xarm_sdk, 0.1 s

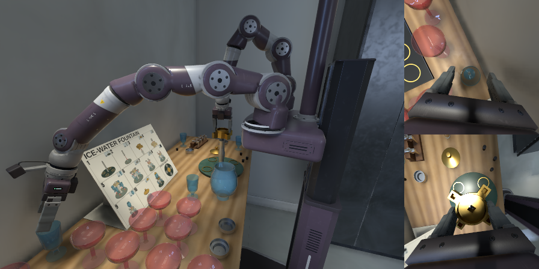R 320 -124 238, 4 -24 -97, -98 -20 1, 70. L 533 610 138, 18 39 -90, 92 -40 0, 74. Base. Camera -31 761 507, 45 -84 -30, -88 -48 1
right.set_servo_cartesian([320.1, -124.4, 238.4, 179.5, -14.1, -78.2])
right.set_gripper_position(629)
left.set_servo_cartesian([533.3, 609.8, 137.9, 179.7, -25.2, 66.4])
left.set_gripper_position(673)
base.move(0.0, 0.0, 0.0)

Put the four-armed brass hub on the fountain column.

right.set_servo_cartesian([319.8, -124.4, 235.6, 179.5, -14.0, -78.2])
right.set_gripper_position(539)
left.set_servo_cartesian([533.2, 609.8, 137.8, 179.7, -25.2, 66.4])
base.move(0.0, 0.1, 0.0)
